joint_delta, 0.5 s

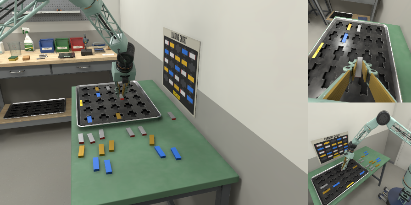R joints -33 53 88 58 34 -106, 752 668 84, -3 55 -83, 100 3 -1, 21. Torso joints 227. Base. Camera 534 -812 651, 26 88 -39, 96 -28 0

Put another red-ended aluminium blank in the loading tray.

R444563342422513660489 B500500500
